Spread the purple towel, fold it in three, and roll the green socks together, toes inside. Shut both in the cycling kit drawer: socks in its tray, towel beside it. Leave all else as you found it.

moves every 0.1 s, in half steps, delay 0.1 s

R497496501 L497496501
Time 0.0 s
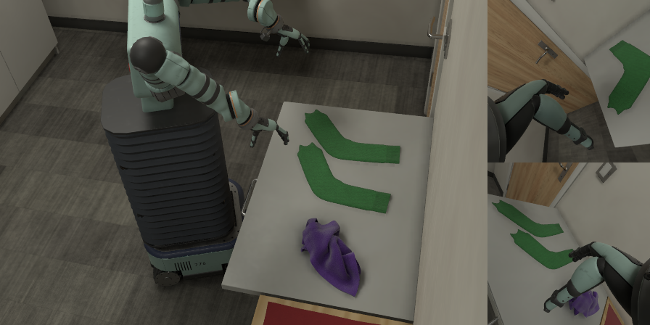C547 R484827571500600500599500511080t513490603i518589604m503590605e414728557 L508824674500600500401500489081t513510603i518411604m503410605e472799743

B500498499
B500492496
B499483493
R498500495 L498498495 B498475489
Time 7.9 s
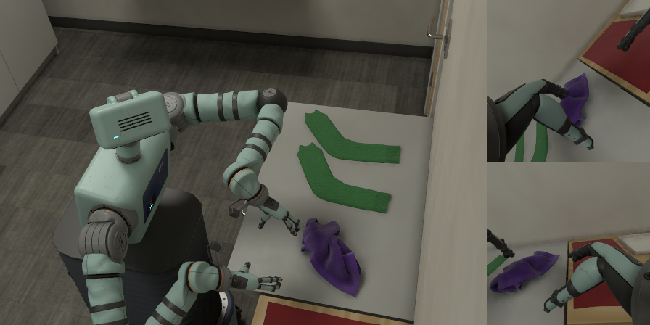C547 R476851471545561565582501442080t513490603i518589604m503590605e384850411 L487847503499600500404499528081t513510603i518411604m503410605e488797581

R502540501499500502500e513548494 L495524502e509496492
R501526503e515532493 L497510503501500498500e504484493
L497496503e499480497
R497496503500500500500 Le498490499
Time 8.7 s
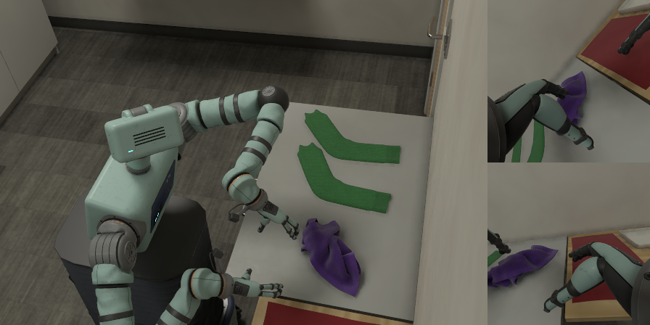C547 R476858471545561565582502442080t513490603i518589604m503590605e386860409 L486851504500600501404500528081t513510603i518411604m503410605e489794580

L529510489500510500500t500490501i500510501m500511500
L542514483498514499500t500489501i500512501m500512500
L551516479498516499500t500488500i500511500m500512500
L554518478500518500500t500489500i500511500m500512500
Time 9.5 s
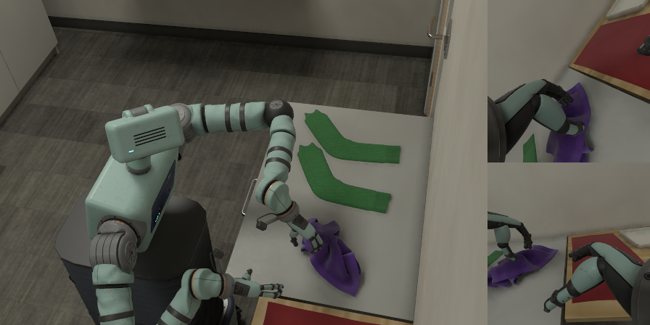C547 R476858471545561565582502442080t513490603i518589604m503590605e386860409 L507858494499600501412499548038t513486605i518436606m504436605e492808581

L555518476498516499500t500499500i500503500m500503500
L556518477498516499500t500499500i500502500m500501500
L555518476498518499500t500490498i500509498m500505499
L555518476499518497500t499500500i500501500m500501500
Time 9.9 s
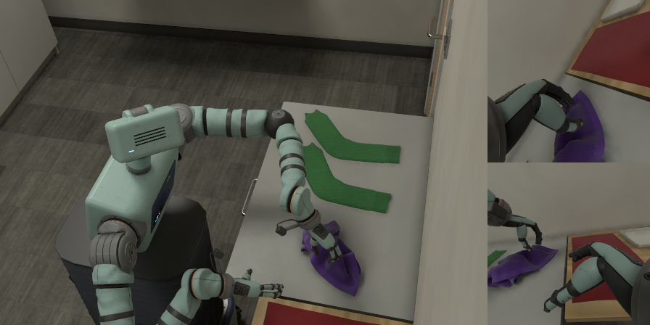C547 R476858471545561565582502442080t513490603i518589604m503590605e386860410 L519863489499600501419498559031t513482604i518439605m504438605e492815577

L553516476497518497500t500502500i500498500
L544514481498514499500
L534510486498510499500
L517504493
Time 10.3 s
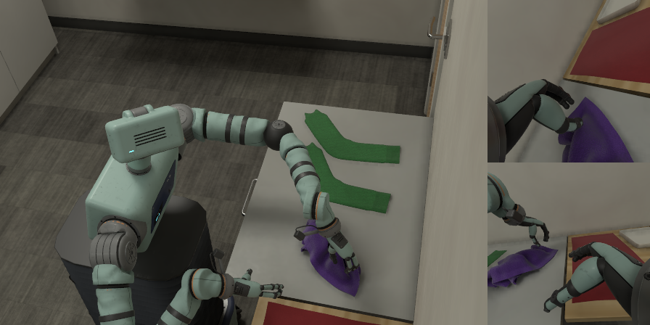C547 R476858471545561565582502442080t513490603i518589604m503590605e386860410 L530866484499600501427499568030t513481604i518440605m504439605e491820571

L503500499499502497500
hold
hold
hold
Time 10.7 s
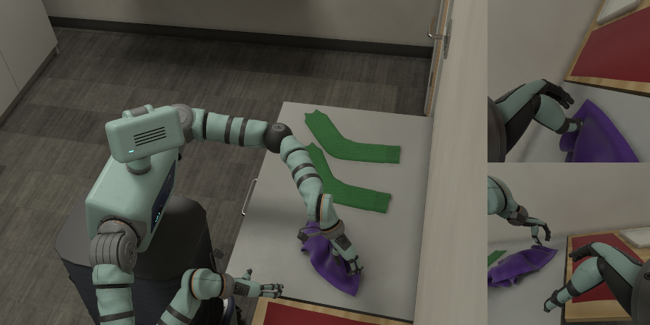C547 R476858471545561565582502442080t513490603i518589604m503590605e386860410 L532867483500600500428500569030t513482604i518439605m504439605e490821570

hold
L497496503
L496494505
hold
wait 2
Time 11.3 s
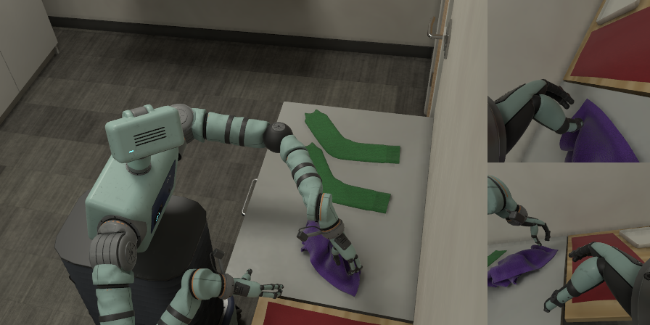C547 R476858471545561565582502442080t513490603i518589604m503590605e386860410 L531867483500600500428500569030t513482604i518439605m504439605e490821570

L499516496500504500500
L499534489500506500500
L501544485500508500500
L501546485500508500500
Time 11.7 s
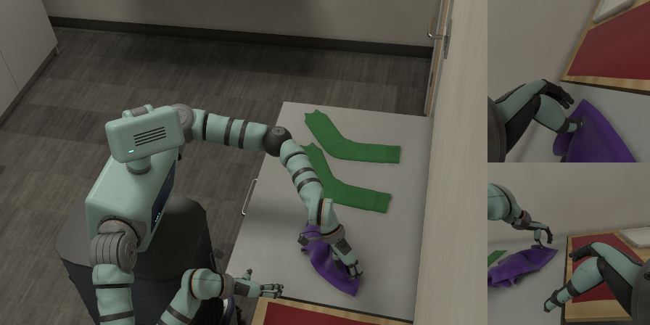C547 R476858471545561565582502442080t513490603i518589604m503590605e386860410 L532872481500600500430500571030t513482604i518439605m504439605e490824568

L498542493
L498530499
L497514501
hold
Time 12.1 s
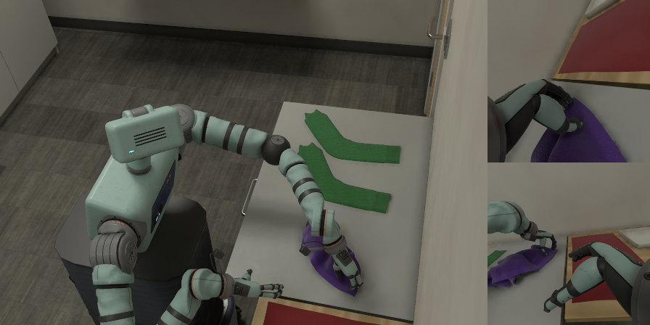C547 R476858471545561565582502442080t513490603i518589604m503590605e386860410 L532881479500600501432499573030t513482604i518439605m504439605e488829565

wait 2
L499498504
L499500504
L497502503
L497502501
